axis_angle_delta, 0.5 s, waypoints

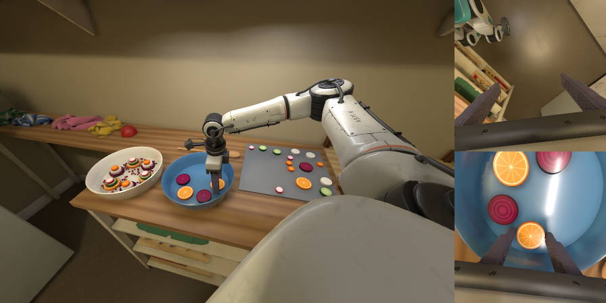R 452 -305 871, 0 0 -100, 67 -74 0, 66. L 304 447 1235, 0 0 -100, 0 100 0, 128. Base. Head -43 38. Camera 133 -59 1345, 58 -54 -61, -68 -73 0

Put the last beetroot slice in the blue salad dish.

right position: -0.4 -0.8 5.6; rotation: 0.45 -0.76 0.46 0.2; gripper: 6.3
left position: 0.0 0.0 0.0
base: 0.0 0.0 0.0
head: 0.1 0.0
